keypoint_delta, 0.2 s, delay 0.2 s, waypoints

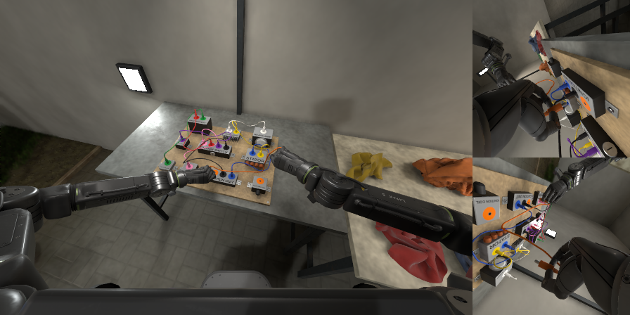R 156 407 358, 12 33 93, -99 -4 15, 1, tips 15 29 90, 15 48 91, 5 37 52, -9 36 47, -18 35 43. L -109 531 381, 36 33 87, -93 1 38, 1, tips 15 -30 90, 16 -48 91, 6 -38 53, -9 -36 47, -18 -35 42. Base. Head 0 50. Camera 621, 0 77 64, 100 0 0

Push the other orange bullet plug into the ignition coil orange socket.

R494555500507501498517501498t502516491i503486492m500500500r500499500l501499501 L514509528492500504500501501t502485492i502515490m500500500r500501501l500500500 B500500500 E499500
